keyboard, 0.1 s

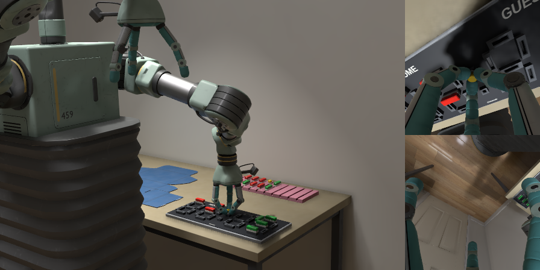R -120 82 1024, 0 100 0, 58 0 81, 142, tips 0 -82 147, 71 41 147, -71 41 147. L 63 555 1492, 0 100 0, 77 0 -64, 6, tips 0 11 144, 10 -6 145, -9 -6 145. Base. Camera 590, -1 21 98, 100 3 0

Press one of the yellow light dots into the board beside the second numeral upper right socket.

R> a1 s1 L> f2 z40 thumb 0 0 -1
